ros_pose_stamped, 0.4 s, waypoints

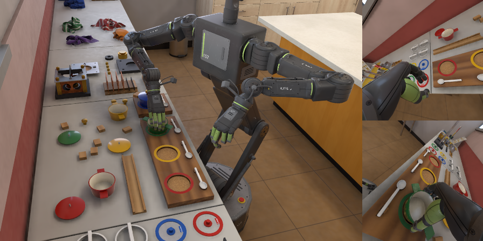R 344 -84 70, 1 -4 -100, 41 91 -3, 91, tips 14 -9 124, 21 97 126, 4 98 125, -12 95 122, -27 91 109. L 384 336 229, 0 0 -100, -100 0 0, 23, tips 15 -28 124, 24 -66 126, 6 -65 125, -10 -40 66, -21 -39 59. Base. Camera 1114 915 936, -56 -61 -56, -76 65 4
right_pose: {position: {x: 0.3437, y: -0.0838, z: 0.0701}, orientation: {x: 0.211, y: 0.977, z: -0.019, w: 0.008}}
right_gripper: {position: 0.0914}
right_thumb: {thumb_x: 0.0145, thumb_y: -0.0088, thumb_z: 0.1240}
right_index: {index_x: 0.0213, index_y: 0.0970, index_z: 0.1255}
right_middle: {middle_x: 0.0040, middle_y: 0.0983, middle_z: 0.1254}
right_ring: {ring_x: -0.0124, ring_y: 0.0955, ring_z: 0.1216}
right_little: {little_x: -0.0272, little_y: 0.0910, little_z: 0.1086}
left_pose: {position: {x: 0.3844, y: 0.3364, z: 0.2294}, orientation: {x: 0.709, y: -0.706, z: -0.001, w: 0.001}}
left_gripper: {position: 0.0229}
left_thumb: {thumb_x: 0.0152, thumb_y: -0.0277, thumb_z: 0.1238}
left_index: {index_x: 0.0240, index_y: -0.0658, index_z: 0.1255}
left_middle: {middle_x: 0.0064, middle_y: -0.0655, middle_z: 0.1251}
left_ring: {ring_x: -0.0100, ring_y: -0.0399, ring_z: 0.0659}
left_little: {little_x: -0.0215, little_y: -0.0393, little_z: 0.0595}
base: {forward: 0.0000, left: 0.0000, turn_left: 0.000}

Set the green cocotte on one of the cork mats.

right_pose: {position: {x: 0.3436, y: -0.0842, z: 0.0648}, orientation: {x: 0.211, y: 0.977, z: -0.019, w: 0.008}}
right_gripper: {position: 0.0763}
right_thumb: {thumb_x: 0.0141, thumb_y: 0.0373, thumb_z: 0.1250}
right_index: {index_x: 0.0197, index_y: 0.0728, index_z: 0.1270}
right_middle: {middle_x: 0.0046, middle_y: 0.0804, middle_z: 0.1241}
right_ring: {ring_x: -0.0108, ring_y: 0.0893, ring_z: 0.1217}
right_little: {little_x: -0.0276, little_y: 0.0925, little_z: 0.1078}
left_pose: {position: {x: 0.3846, y: 0.3363, z: 0.2294}, orientation: {x: 0.709, y: -0.706, z: -0.001, w: 0.001}}
left_thumb: {thumb_x: 0.0154, thumb_y: -0.0270, thumb_z: 0.1239}
left_index: {index_x: 0.0240, index_y: -0.0657, index_z: 0.1255}
left_middle: {middle_x: 0.0065, middle_y: -0.0654, middle_z: 0.1251}
left_ring: {ring_x: -0.0101, ring_y: -0.0403, ring_z: 0.0658}
left_little: {little_x: -0.0214, little_y: -0.0396, little_z: 0.0591}
